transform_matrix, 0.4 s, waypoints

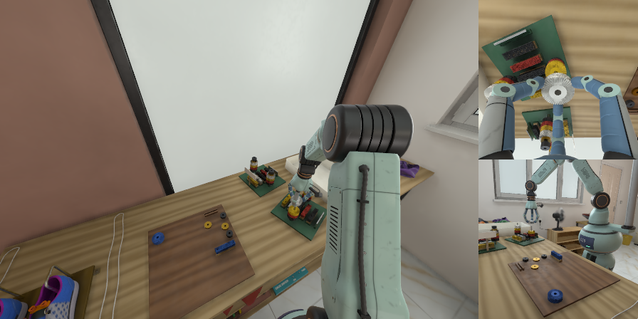R 390 -301 180, -1 1 -100, 49 87 0, 47, tips 0 -32 146, 27 15 146, -27 15 146. Base. Camera 48 171 780, 73 -36 -58, -44 -90 0
matrix: -0.869 0.494 -0.006 0.390 0.494 0.869 0.008 -0.301 0.009 0.004 -1.000 0.180; gripper: 0.047; thumb: 0.000 -0.032 0.146; index: 0.027 0.015 0.146; middle: -0.027 0.015 0.146
base: 0.000 0.000 0.000

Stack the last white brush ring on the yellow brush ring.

matrix: -0.870 0.494 -0.008 0.389 0.494 0.870 0.008 -0.307 0.011 0.003 -1.000 0.167; gripper: 0.032; thumb: 0.000 -0.024 0.143; index: 0.017 0.009 0.142; middle: -0.016 0.009 0.142
